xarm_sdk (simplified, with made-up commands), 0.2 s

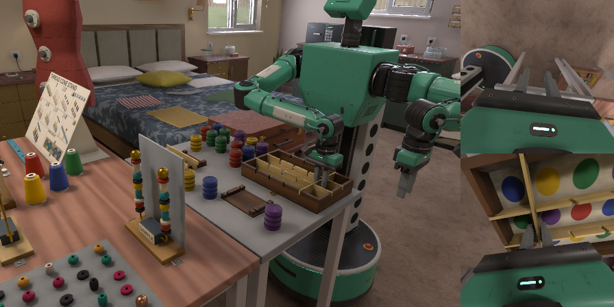R 428 217 38, 0 0 -100, 7 -100 0, 17. L 450 492 150, 0 0 -100, 100 7 0, 32. Base. Camera 1321 802 591, -58 -70 -41, -78 63 4
right.set_servo_cartesian([428.2, 216.6, 38.1, 179.9, 0.1, 3.7])
right.set_gripper_position(129)
left.set_servo_cartesian([450.1, 492.3, 150.1, 179.9, 0.1, 93.7])
left.set_gripper_position(247)
base.move(0.0, 0.0, 0.0)

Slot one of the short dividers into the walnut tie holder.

right.set_servo_cartesian([434.1, 217.1, 61.1, 180.0, 0.0, 3.7])
left.set_servo_cartesian([450.2, 492.1, 150.2, 179.9, 0.1, 93.7])
base.move(0.0, 0.1, 0.0)
